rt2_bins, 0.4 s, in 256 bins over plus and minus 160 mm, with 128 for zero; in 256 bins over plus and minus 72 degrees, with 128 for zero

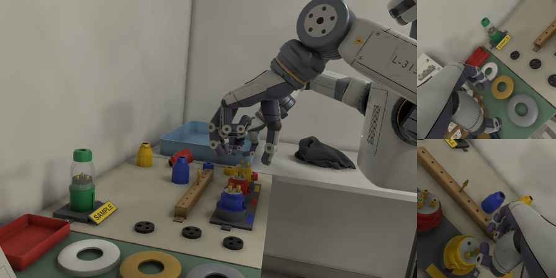R 467 -148 884, 6 2 -100, 96 27 6, 9, tips 18 30 106, 18 65 108, 6 43 74, -10 41 64, -22 40 57. L 414 385 1034, 0 0 -100, -97 26 0, 60, tips 15 -9 125, 24 -84 126, 6 -84 126, -10 -40 66, -22 -39 59. Camera 374 938 1171, 17 -96 -21, -98 -20 9

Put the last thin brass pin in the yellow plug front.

0 174 180 128 128 128 92 231 128 128 128 128 128 128 128 128 128 128 127 129 128 128 128 128 128 128 128 128 128 97 128 128 128 128 128 128 128 128 128 128 128 128 128 128 128
